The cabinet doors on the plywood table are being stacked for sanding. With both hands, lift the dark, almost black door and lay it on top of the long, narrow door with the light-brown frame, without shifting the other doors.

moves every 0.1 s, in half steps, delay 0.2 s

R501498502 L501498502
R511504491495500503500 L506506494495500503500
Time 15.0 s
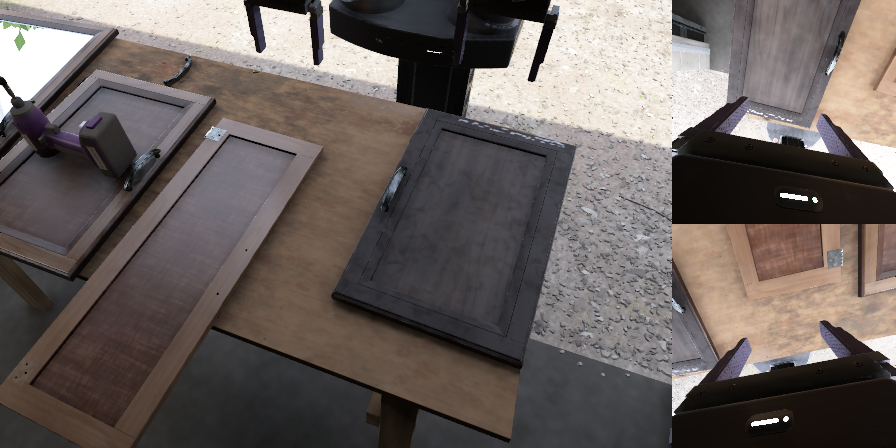C553 R471650470500600500407500537110e475564553 L559635435500600500407500537110e591561513

R524512474487500505493 L513520486487500505493
R541522455479500508500 L523534473479500508500
R556530437472502512488 L532546460472502512490
R564532428466502513500 L536552454466502513500
R567532424464500514495 L536554451464500514495
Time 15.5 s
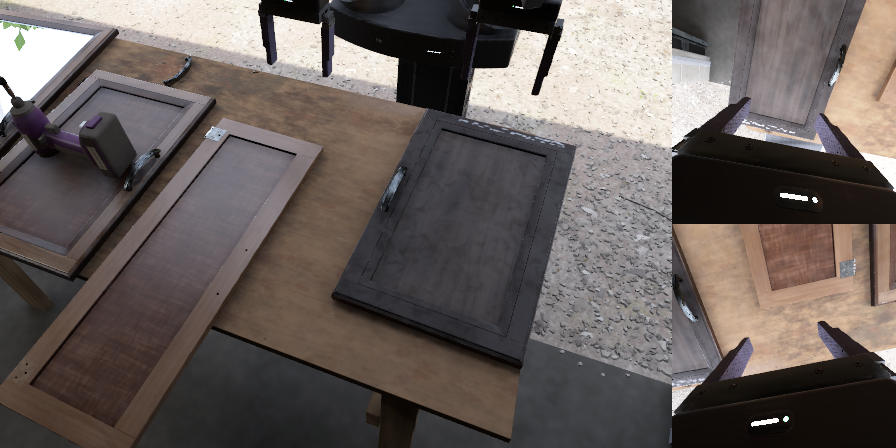C553 R479655461494599486407499537098e477564551 L564643428494599486407500537099e600561515

R565532425464500514500 L533552453464500514500
R565532425464500514496 L535552452464502514495
R566530427462500515500 L534550455465502516500
R566530427462502515500 L532550456465502516500
R550520447473500509500 L527536466472500512500
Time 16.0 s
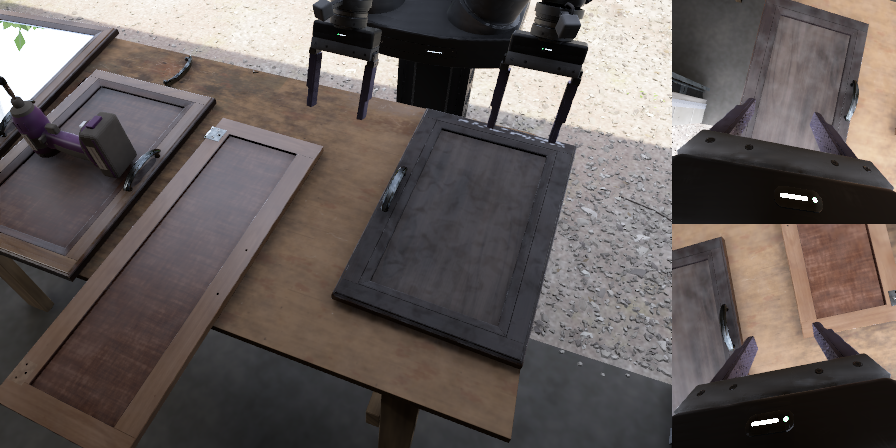C553 R497665440480588456408499538089e489565541 L573658415481588456408499538089e614563517

R522506478486498504500 Le486496496
L503500501496500500500
L498496504e480494502
Le470494501
Le469494502
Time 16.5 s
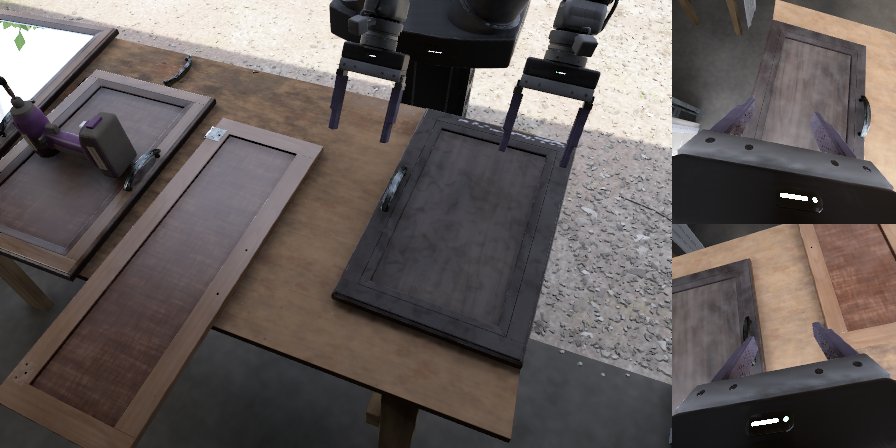C553 R503668433477581445408499538089e497566537 L577663411477581446408499539089e611562517

Le470494501
L499498503e472494500
Le470494501
Le468496500
Le468496500
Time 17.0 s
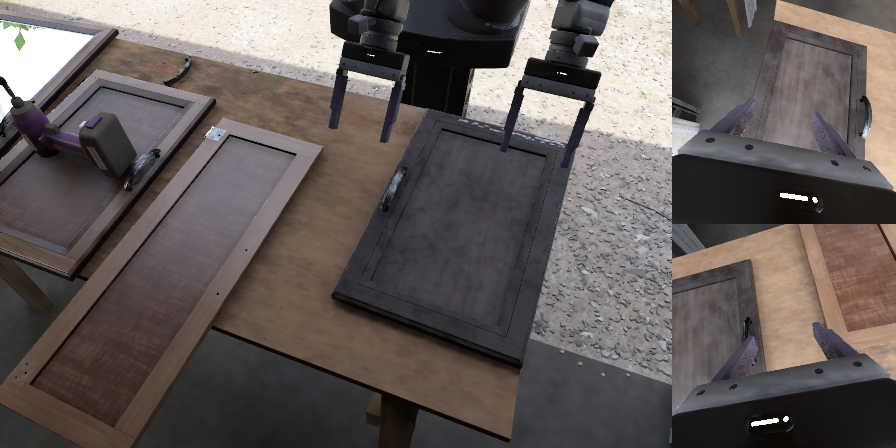C553 R503668432477580445408499538089e497566537 L577663410477580445408500539089e603560517

Le465496500
Le462496499
Le460498498
Le455500498
Le451502499
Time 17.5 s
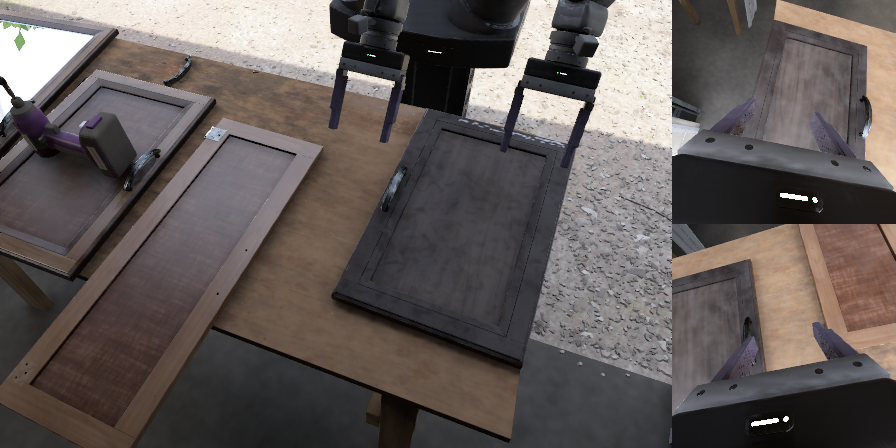C553 R503668432477580445408499538089e497566537 L576663410477580445408500539089e593559517

Le445504497
Le438508497
R506502494496500500495 L502504496496500500496e464508491
R521510476489502504500 L510516485489500504500e542502480
R536516463483502507500 L519528477482500508500e603500470
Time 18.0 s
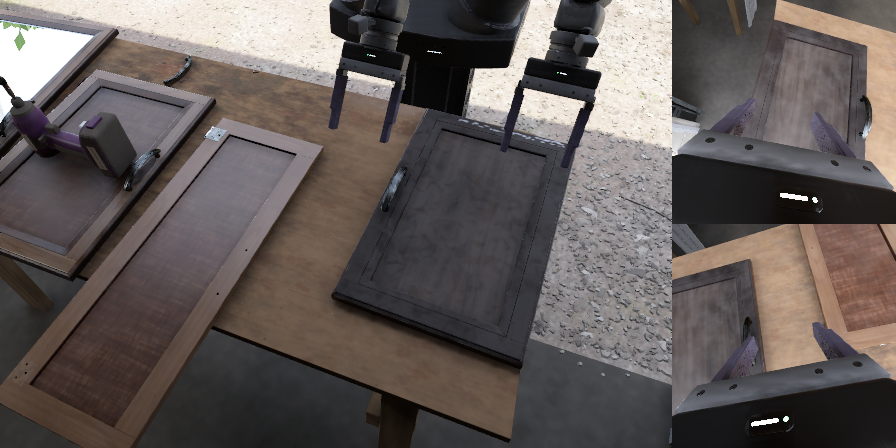C553 R503668432477580444408500538089e498566537 L577663410477580444408500539089e579561516

R545516458480500509500 L524530474480502509494e611508468
R542514457477500509492 L524526477479502508500
R538516457477500509500 L522524478479500508500
R536516458479500508500 L520524475479500508500e454522441
R531514466481500507500 L516522477481500507500e456526440
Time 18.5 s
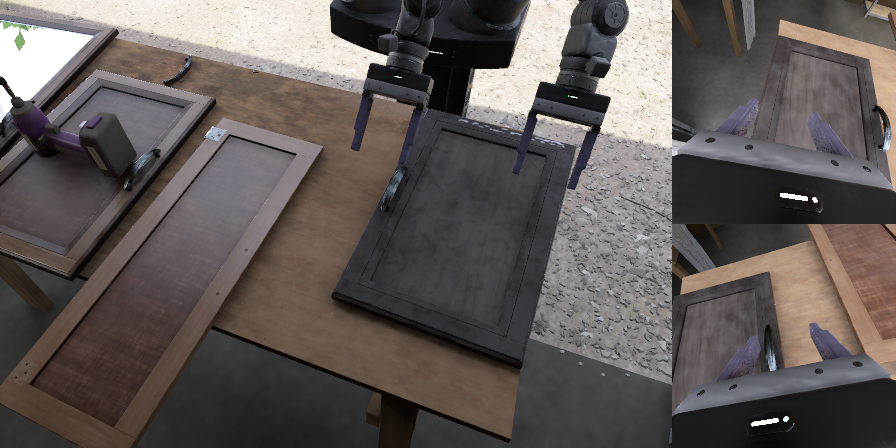C553 R514673420470567432408499539079e517573529 L582672403470567432408500540080e595563506

R526508473482500506500 L516518484485500506500
R518502487 L509508495490500503497
L503500501496500500497
R497498502
L498498504500500500497
